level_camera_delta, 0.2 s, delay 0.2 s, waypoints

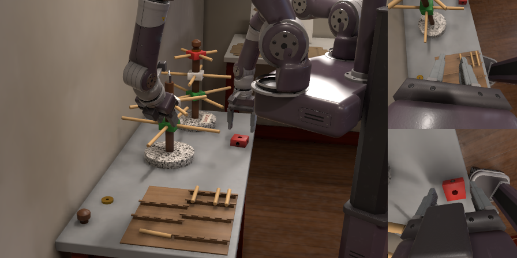R 189 707 1753, 0 100 -2, 94 -1 -35, 76. L -66 492 1272, 25 73 64, 88 9 -46, 34. Base. Camera 763, 0 38 93, 100 -1 0

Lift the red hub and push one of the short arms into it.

R500509501501500500500 L500500500500500500499 B500500500
